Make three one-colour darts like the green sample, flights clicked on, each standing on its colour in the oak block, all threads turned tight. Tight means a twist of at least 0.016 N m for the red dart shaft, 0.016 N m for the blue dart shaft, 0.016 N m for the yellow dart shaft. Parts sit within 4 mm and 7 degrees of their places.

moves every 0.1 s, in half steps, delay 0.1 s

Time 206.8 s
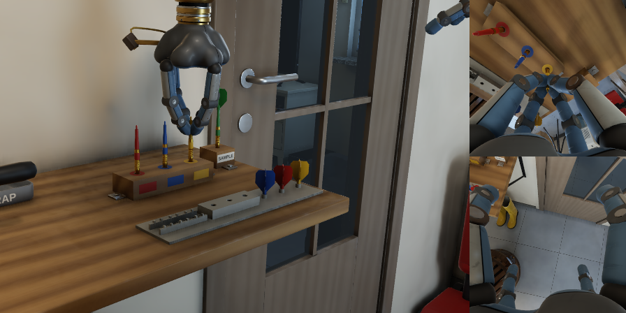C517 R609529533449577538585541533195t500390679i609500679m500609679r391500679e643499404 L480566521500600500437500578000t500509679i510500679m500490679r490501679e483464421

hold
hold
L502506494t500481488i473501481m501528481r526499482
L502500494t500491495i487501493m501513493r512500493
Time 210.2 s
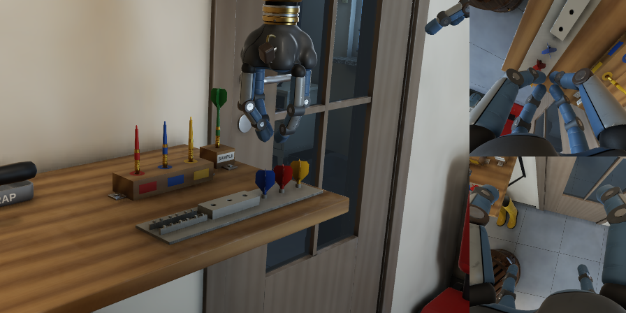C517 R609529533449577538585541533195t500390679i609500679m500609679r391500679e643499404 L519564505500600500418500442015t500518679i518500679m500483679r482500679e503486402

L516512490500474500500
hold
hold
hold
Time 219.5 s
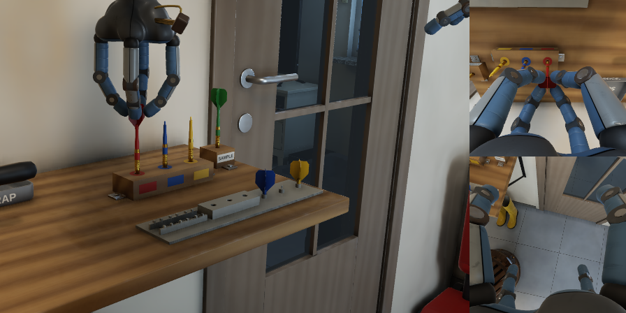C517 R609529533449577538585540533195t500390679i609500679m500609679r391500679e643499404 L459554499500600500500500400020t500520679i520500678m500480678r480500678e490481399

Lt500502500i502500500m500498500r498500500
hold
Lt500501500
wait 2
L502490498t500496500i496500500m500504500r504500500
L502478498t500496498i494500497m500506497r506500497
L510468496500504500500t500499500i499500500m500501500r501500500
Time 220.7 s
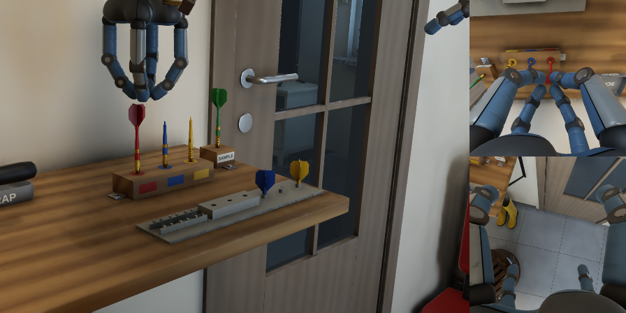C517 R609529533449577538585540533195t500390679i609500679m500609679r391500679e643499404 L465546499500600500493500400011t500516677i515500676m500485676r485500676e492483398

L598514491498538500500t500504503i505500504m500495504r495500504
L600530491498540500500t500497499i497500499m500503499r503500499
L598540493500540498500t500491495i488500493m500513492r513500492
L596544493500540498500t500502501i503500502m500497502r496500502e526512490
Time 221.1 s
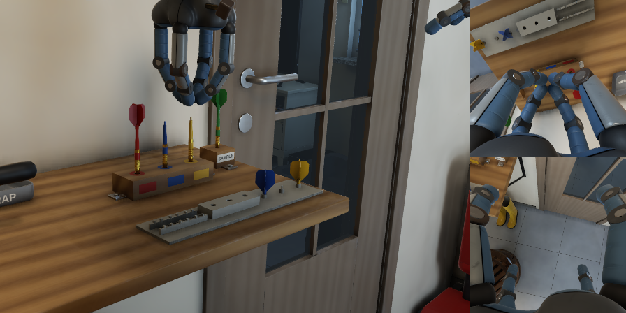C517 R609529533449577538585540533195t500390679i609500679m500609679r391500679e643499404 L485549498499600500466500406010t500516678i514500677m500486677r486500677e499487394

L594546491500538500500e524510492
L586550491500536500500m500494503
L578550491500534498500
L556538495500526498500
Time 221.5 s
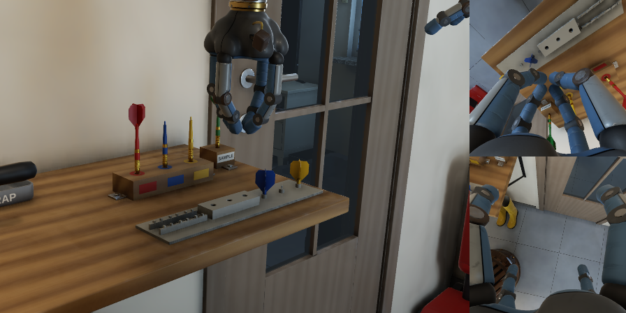C517 R609529533449577538585540533195t500390679i609500679m500609679r391500679e643499404 L505560496499600500440499420014t500517678i516500678m500484679r483500679e506490392

L534526496502518500500
L516512496
L504504496
L498498498500500498500
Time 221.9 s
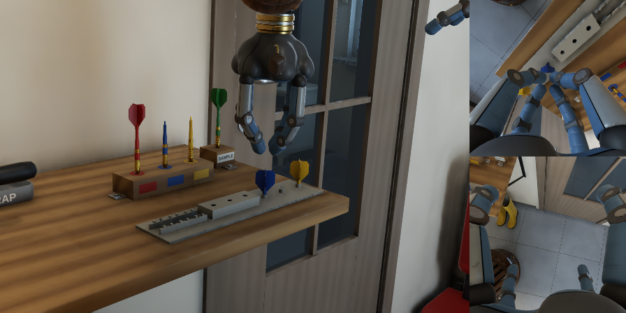C517 R609529533449577538585541533195t500390679i609500679m500609679r391500679e643499404 L514566496499600500429500430015t500518679i517500679m500483679r482500679e509491391

hold
hold
L500508496
L500520496
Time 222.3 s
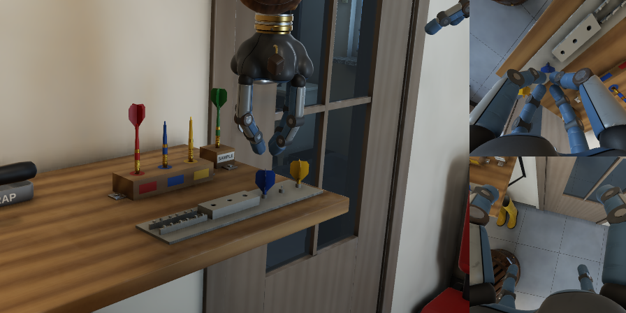C517 R609529533449577538585540533195t500390679i609500679m500609679r391500679e643499404 L514566496500600500429500430015t500518679i517500679m500483679r482500679e509491391

L500532496
L500536498
L500534498
L500528498
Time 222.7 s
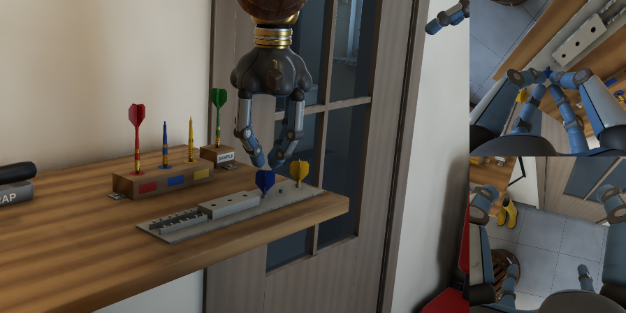C517 R609529533449577538585540533195t500390679i609500679m500609679r391500679e643499404 L514573495500600500429500430015t500518679i517500679m500483679r482500679e509491392

L500522498
L500514496
L500506496
hold
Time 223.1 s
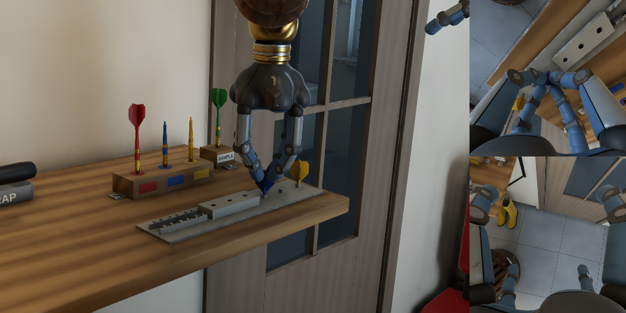C517 R609529533449577538585540533195t500390679i609500679m500609679r391500679e643499404 L514578496500600500429500430015t500518679i517500679m500483679r482500679e509491392

hold
hold
Lt500495500i495500500m500505500r505500500
hold
Lt500495500i495500500m500505500r506500500
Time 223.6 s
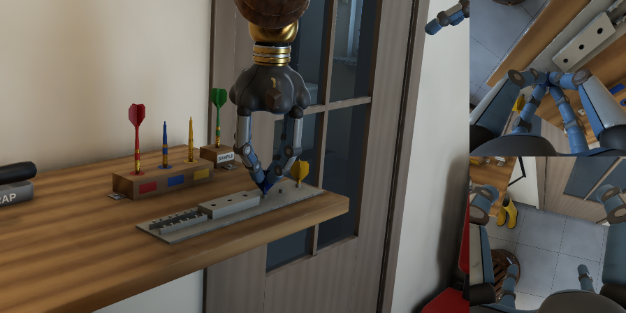C517 R609529533449577538585541533195t500390679i609500679m500609679r391500679e643499404 L514578495500600500429500430011t500515679i515500679m500484679r484500679e509491392

Lt500495500i494500500m500505500r506500500
Lt500497498i494500497m500505497r506500497
Lt500490493i484500489m500516489r516500489
Lt500483488i474500481m500526482r526500481
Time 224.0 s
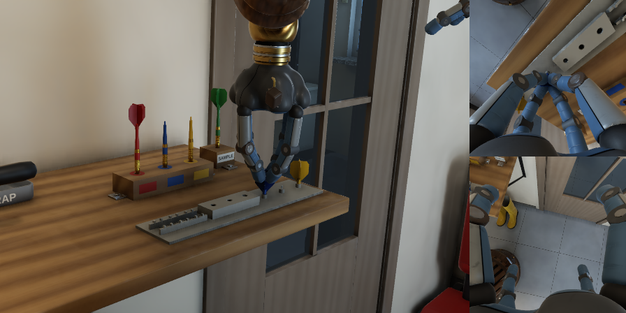C517 R609529533449577538585541533195t500390679i609500679m500609679r391500679e643499404 L514578495500600500429500430006t500513679i512500680m500487679r487500680e509491392

Lt500481488i472500480m500527481r528500480
L500494498
L500488498
L496476500502496500500
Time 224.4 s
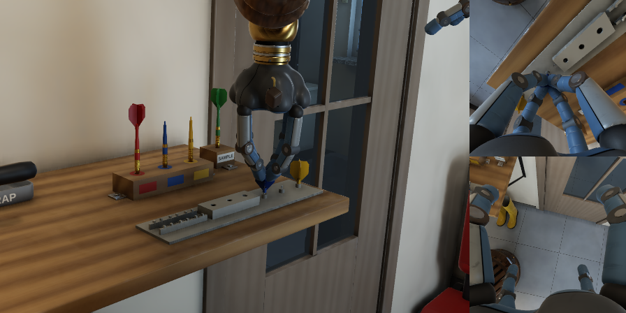C517 R609529533449577538585541533195t500390679i609500679m500609679r391500679e643499404 L514578495500600500429500430002t500511678i511500678m500489678r489500678e509491392

L486458502502490500500
L470440506500480500500
L454426513498470500500
L436422519498460500500e462480525
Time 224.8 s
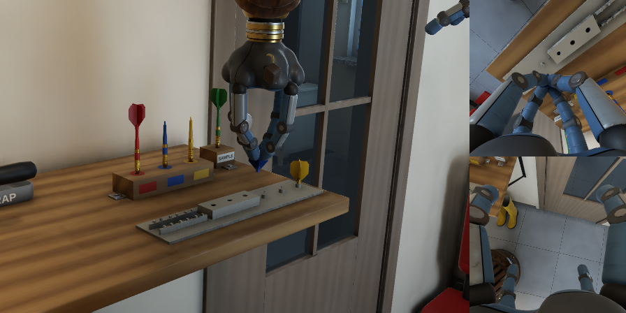C517 R609529533449577538585541533195t500390679i609500679m500609679r391500679e643499404 L509567497500600501438501422002t500511678i511500678m500489678r489500678e509491392

L426424523500456500500e456476529
L414434525500454500500
L406444527500454500500
L404460529500456500500
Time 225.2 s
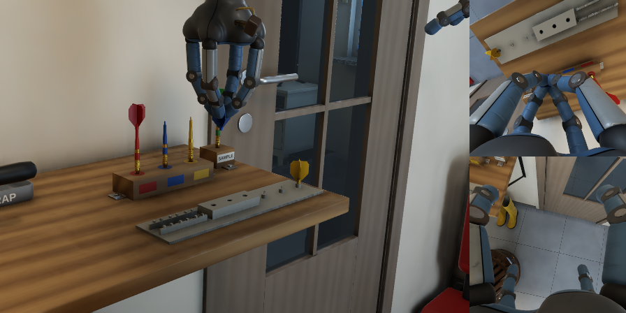C517 R609529533449577538585540533195t500390679i609500679m500609679r391500679e643499404 L492552503500600501467501406002t500511678i511500678m500489678r489500678e501487397

L406476529500458500500
L422490523500466500500
L442498515500476500500
L468502508500486502500
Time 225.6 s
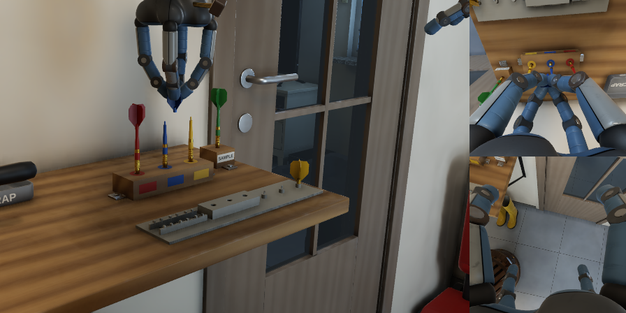C517 R609529533449577538585540533195t500390679i609500679m500609679r391500679e643499404 L473548509501600500495500400002t500511678i511500678m500489678r489500678e493480405

L490500502502494502500
L500498498
hold
hold
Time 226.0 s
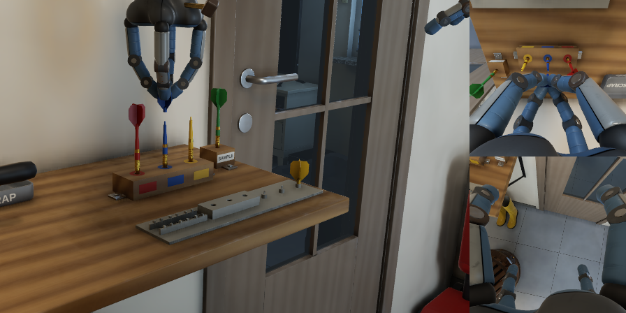C517 R609529533449577538585540533195t500390679i609500679m500609679r391500679e643499404 L470548510500600501500501400002t500511678i511500678m500489678r489500678e491478407

L500504496
L500510496
L500512496502500500500
L502512496
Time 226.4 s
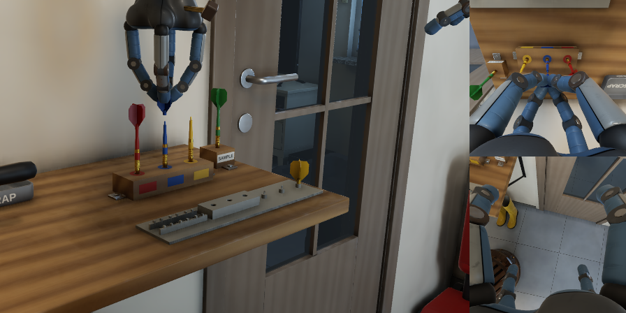C517 R609529533449577538585540533195t500390679i609500679m500609679r391500679e643499404 L470550510500600501500501400002t500511678i511500678m500489678r489500678e492478406

L502512496502500500500
L502510496
L502506496
L502504498
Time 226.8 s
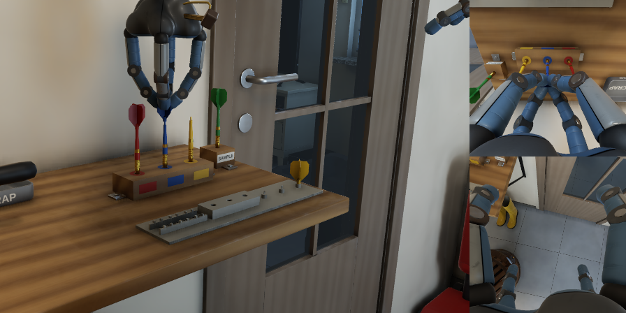C517 R609529533449577538585540533195t500390679i609500679m500609679r391500679e643499404 L470552509500600502500502400002t500511678i511500678m500489678r489500678e492479406

L502504498
hold
hold
L502504498
L502506498498500500500i473501481m501525483
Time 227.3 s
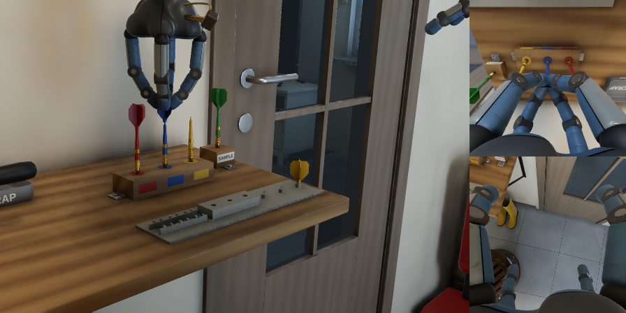C517 R609529533449577538585540533195t500390679i609500679m500609679r391500679e643499404 L470553509500600502500502400002t500511678i511500678m500489678r489500678e492479406

L502510500
L502514500498500500500
L502518498498500500500
L502522496
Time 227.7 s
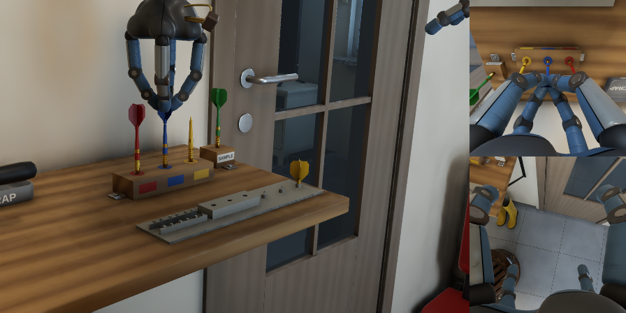C517 R609529533449577538585540533195t500390679i609500679m500609679r391500679e643499404 L470554510500600501500501400002t500511678i511500678m500489677r489500678e492478407

L500522496i473500481m500526482
L500524494
L502526494
hold
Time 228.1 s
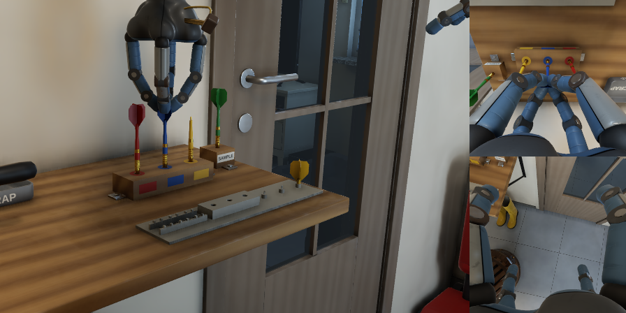C517 R609529532449577538585541533195t500390679i609500679m500609679r391500679e643499404 L470554510500600501500501400002t500510677i511500678m500489677r489500678e492478408

hold
L502520494
L502516494
L502508494
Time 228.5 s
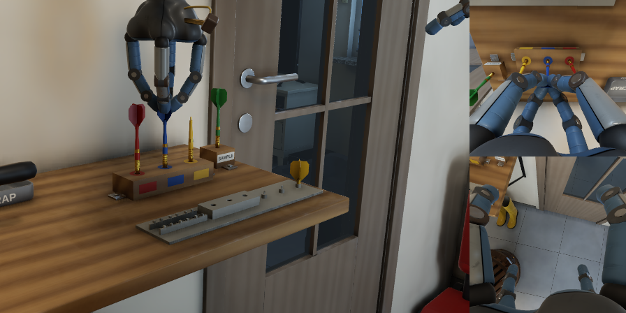C517 R609529533449577538585541533195t500390679i609500679m500609679r391500679e643499405 L470554510500600501500501400002t500511677i511500678m500489677r489500678e492478408

L502500494
L502494494
L502490496
hold
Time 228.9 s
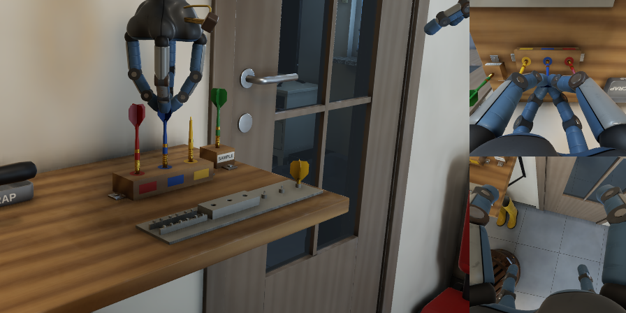C517 R609529533449577538585540533195t500390679i609500679m500609679r391500679e643500404 L470554510500600500500500400002t500511678i511500678m500489677r489500678e492479407

hold
hold
hold
L500504498t500487492i479500487m500520487r521500487
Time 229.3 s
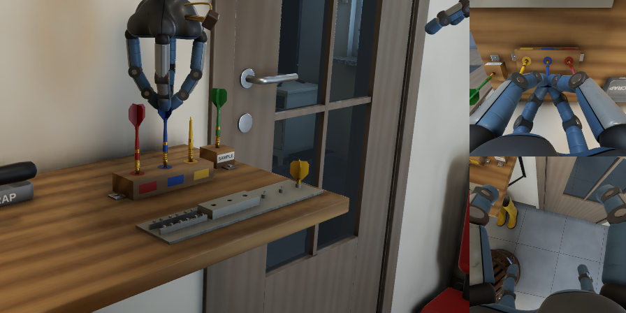C517 R609529533449577538585540533195t500390679i609500679m500609679r391500679e643499404 L470553510500600500500500400002t500511678i511500678m500489677r489500678e492479407

L500506498t500495497i493500496m500507496r507500496
Lt500501500i501500500m500499500r499500500
Lt500501500m500499500
Lt500502499i501500499m500499499r499500499
Lt500502499i502500499m500498499r498500499
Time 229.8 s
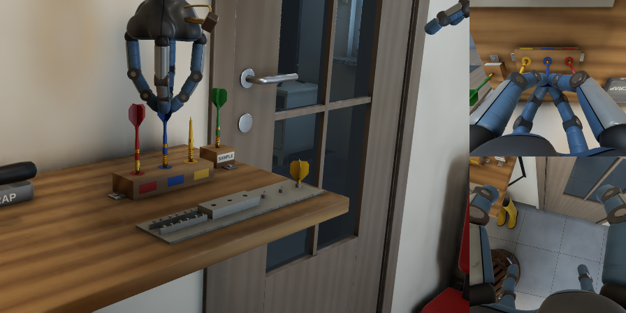C517 R609529533449577538585540533195t500390679i609500679m500609679r391500679e643499404 L470554510500600500500500400006t500513678i513500678m500487678r487500678e492478407

Lt500505500i506500500m500495500r494500500
Lt500506501i507500501m500493501r493500501
Li506500501
Lt500502501i503500501m500497501
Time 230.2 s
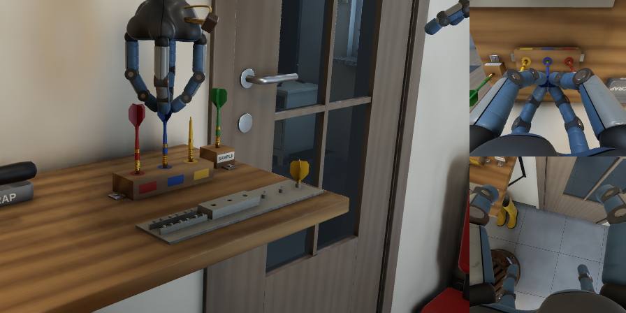C517 R609529533449577538585540533195t500390679i609500679m500609679r391500679e643499404 L470554510500600500500500400015t500517678i517500678m500483677r483500678e492478407

hold
Lt500502500i502500500m500498500r498500500
Lt500502500m500498500
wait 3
L502488498t500496500i496500500m500504500r504500500
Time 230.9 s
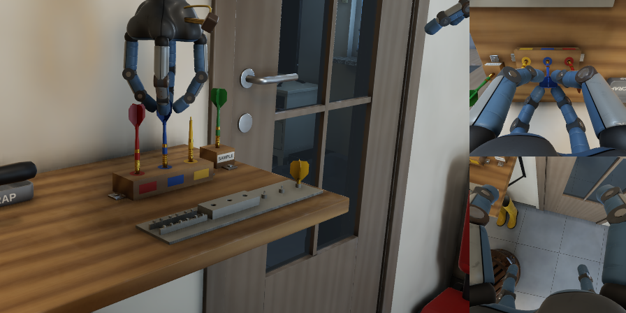C517 R609529533449577538585540533195t500390679i609500679m500609679r391500679e643499404 L470554510500600500500500400023t500521679i522500679m500478678r478500679e492478407

L504478498t500495498i493500497m500506497r507500497
L512466498500504500500t500499500i499500500m500501500r502500500
L526462498500508500500t500498499i496500498m500504498r504500498
L554468499500518500500t500491495i487500493m500513493r513500493
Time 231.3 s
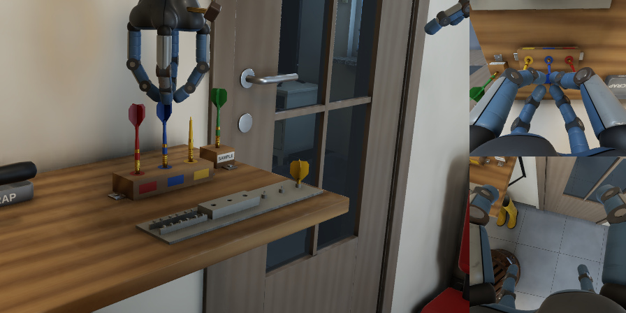C517 R609529533449577538585540533195t500390679i609500679m500609679r391500679e643499404 L472549510500600501498501400016t500518678i518500677m500482677r482500678e492479407

L580482499498528500500t500501501i502500501m500498501r499500501e512504502
L598500501498534500500t500496498i495500497m500505497r506500497e518506502
L604514501500538500500t500504503i506500504m500494504r494500504e524508504
L608530501500538500500t500499500i499500500m500500501r501500500
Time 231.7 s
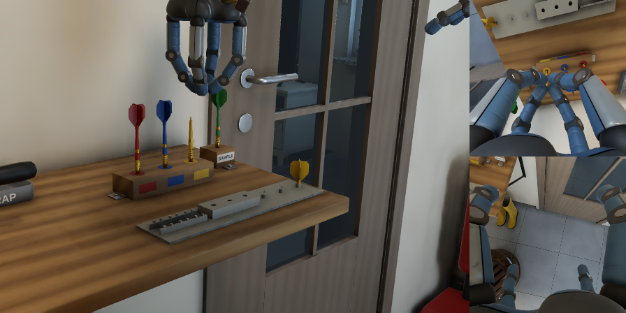C517 R609529533449577538585540533195t500390679i609500679m500609679r391500679e643499404 L492547510499600500472500404008t500514677i513500675m500486675r487500676e497481406

L606538501500538500500t500493496i490500495m500510495r510500494
L604544499500538498500t500502501i503500502m500498502r497500502
L600544499500538498500
L592548501500538498500
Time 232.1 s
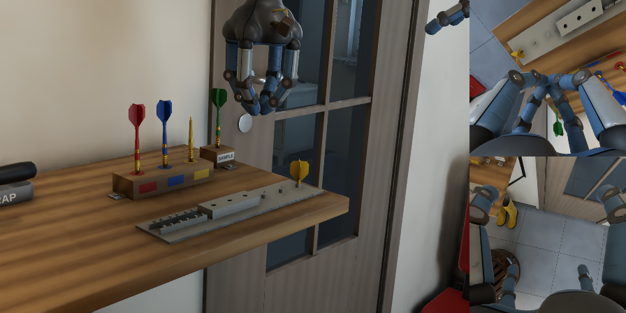C517 R609529533449577538585540533195t500390679i609500679m500609679r391500679e643499404 L513555511500600500449500414009t500515677i513500676m500486677r487500677e503483406

L582550501500534498500
L560540499502526500500
L538526499502516500500
L518512498502508498500
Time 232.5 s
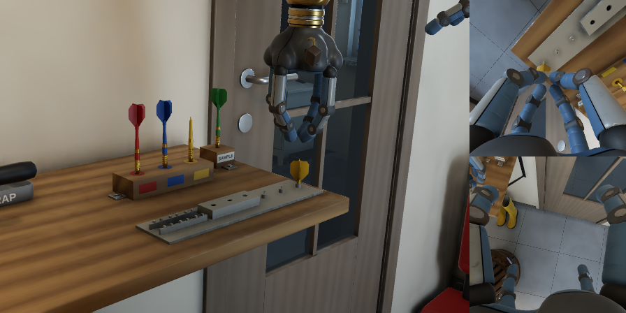C517 R609529533449577538585541533195t500390679i609500679m500609679r391500679e643499404 L529565511499600500431499428015t500517678i518500679m500483679r483500679e508483409

hold
L498498496
hold
hold
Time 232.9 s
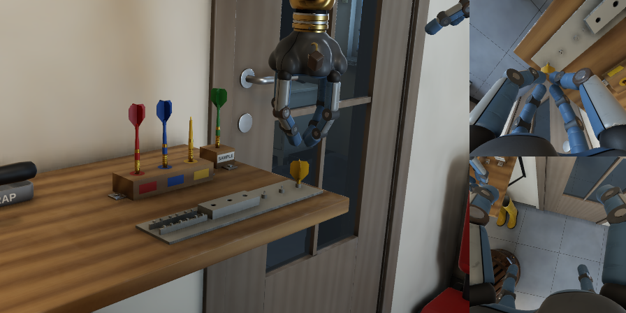C517 R609529533449577538585541533195t500390679i609500679m500609679r391500679e643499404 L530566511500600500429500430015t500517678i518500679m500483679r483500679e509484409

hold
L500508498
L500520498
L500530496
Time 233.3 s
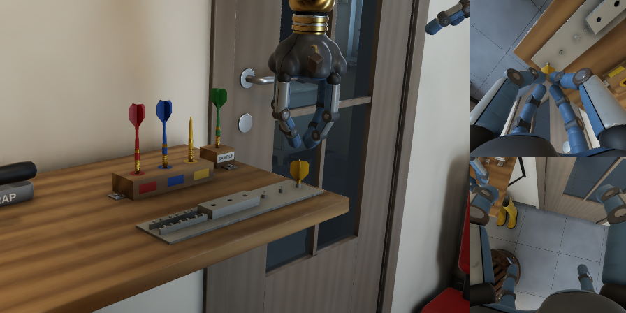C517 R609529533449577538585541533195t500390679i609500679m500609679r391500679e643499404 L530569512500600500429500430015t500517678i518500679m500483679r483500679e509484410

L500536496
L498534496500500500500
L498528498
L500520498
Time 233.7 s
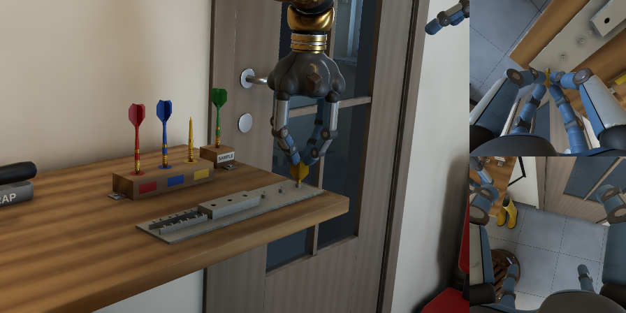C517 R609529533449577538585540533195t500390679i609500679m500609679r391500679e643499404 L530576511500600500429500430015t500517678i518500679m500483679r483500679e510483411

L500514496
hold
hold
L498498498
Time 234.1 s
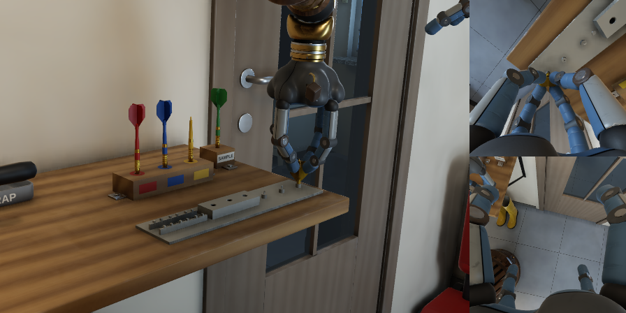C517 R609529533449577538585541533195t500390679i609500679m500609679r391500679e643499404 L530578511500600500429500430015t500517678i518500679m500483679r483500679e511483411

hold
Lt500498500i498500500m500503500r503500500
Lt500496500i495500500m500505500r505500500
Lt500495500m500505500r506500500
Lt500496501i495500500m500506500r506500500
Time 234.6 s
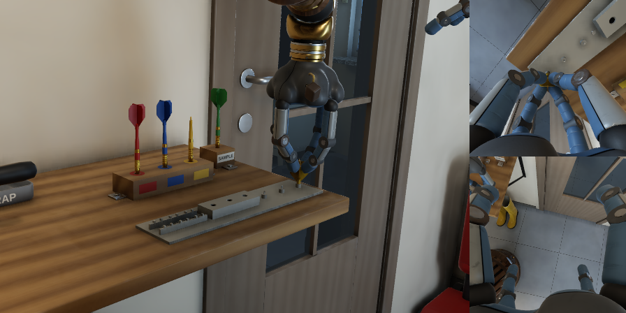C517 R609529533449577538585541533195t500390679i609500679m500609679r391500679e643499404 L530578511500600500429500430009t500515679i515500679m500486679r486500679e511483411

Lt500499500i495500500m500503500r501500499
Lt500496497i493500496m500507496r508500495
Lt500488492i483500488m500518488r519500488
Lt500482488i474500481m500527481r528500481
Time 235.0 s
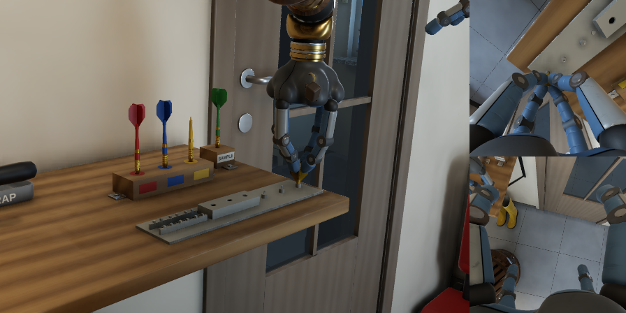C517 R609529533449577538585541533195t500390679i609500679m500609679r391500679e643499404 L530578511500600500429500430005t500513679i512500679m500488679r488500679e511483411

Lt500481488i473500481m500527480r529499480
L500492498
L498482498
L488464498500494500500t500483489r527500481e484496502
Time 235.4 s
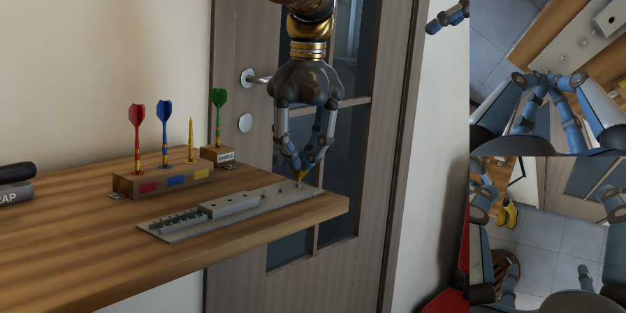C517 R609529533449577538585541533195t500390679i609500679m500609679r391500679e643499404 L530577511500600500429500430002t500511678i511500678m500490678r489500678e511483411

L474446502500484500500
L454430507500472500500
L436420509500464500500
L418420513500458500500
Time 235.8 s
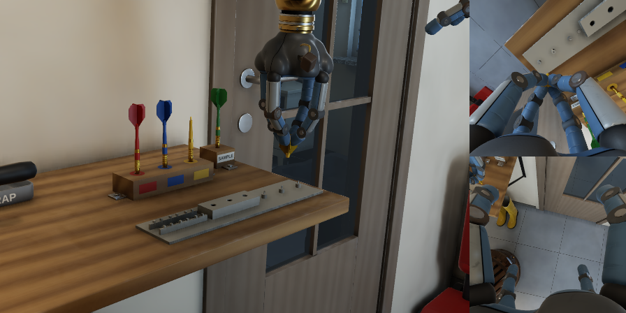C517 R609529533449577538585541533195t500390679i609500679m500609679r391500679e643499404 L522565513500600500441500419002t500511678i511500678m500490678r489500678e507483410

L408428515498456500500
L398442517498454500500
L394454519500454500500
L394470517500456500500
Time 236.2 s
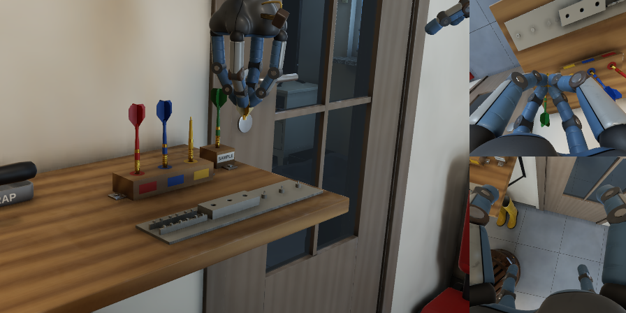C517 R609529533449577538585541533195t500390679i609500679m500609679r391500679e643499404 L501550517500600500471500404002t500511678i511500678m500490678r489500678e501480412

L400484515500460502500
L424496511500470502500
L450500505500482502500
L478502502500492502500
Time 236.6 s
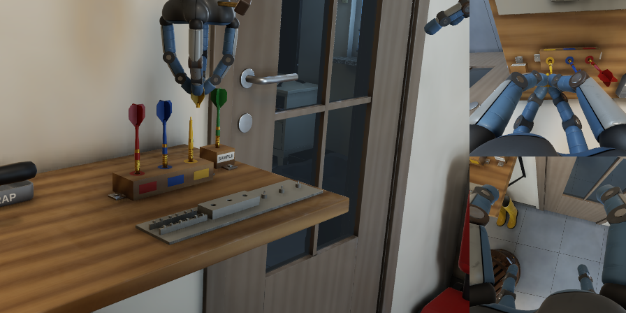C517 R609529533449577538585540533195t500390679i609500679m500609679r391500679e643499404 L482548520501600500498500400002t500511678i511500678m500490678r489500678e495474416

hold
L502498498
L502498496502500500500
hold
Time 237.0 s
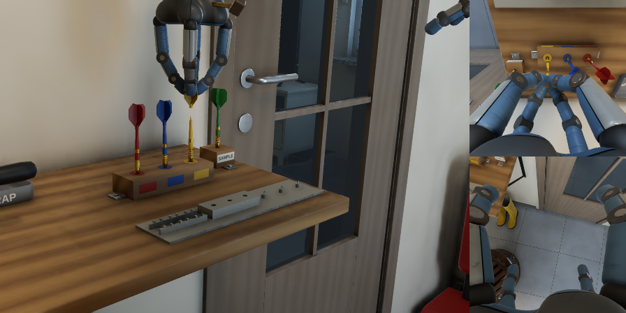C517 R609529533449577538585540533195t500390679i609500679m500609679r391500679e643499404 L480548521500600500500500400002t500511678i511500678m500490678r489500678e494473417

hold
L498502498
L498508496500500498500
L500512496
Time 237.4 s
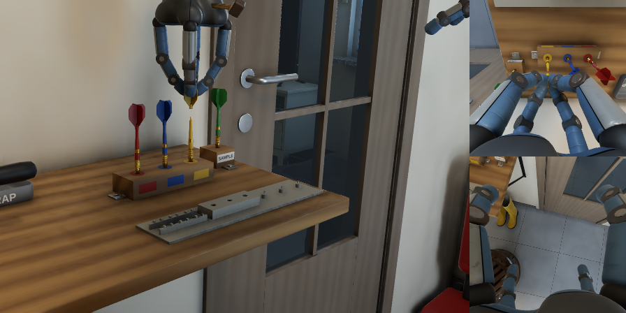C517 R609529533449577538585540533195t500390679i609500679m500609679r391500679e643499404 L480549521500600500500500400002t500511678i511500678m500490678r489500678e494474417

L500514496500500498500
L500512496
L500508498m499526482
L502506498
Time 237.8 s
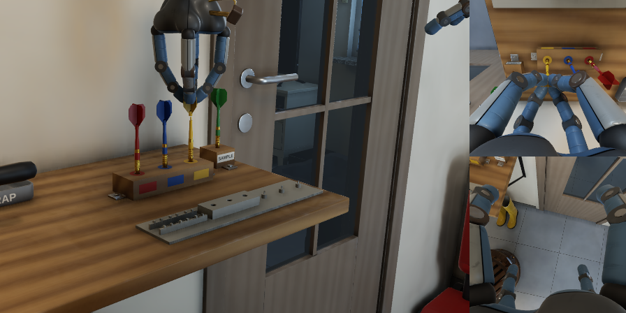C517 R609529533449577538585540533195t500390679i609500679m500609679r391500679e643499404 L480552520502600500500500400002t500511678i511500678m500490678r489500678e494474417

L502504496
hold
L500502496
hold
hold
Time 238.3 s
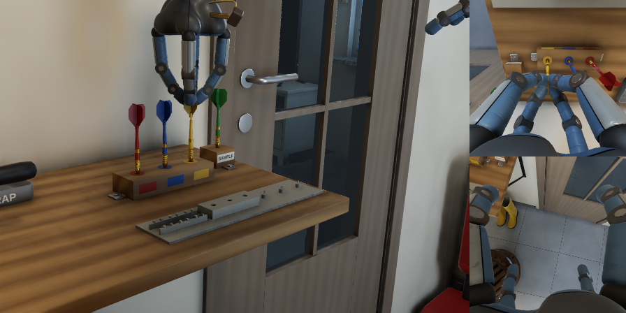C517 R609529533449577538585541533195t500390679i609500679m500609679r391500679e643499404 L480552520502600500500500400002t500511678i511500678m500490678r489500678e494474417

Lt500481487i472500480m499528480r529500479
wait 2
L502504496
hold
L504506496500500502500
L504510498
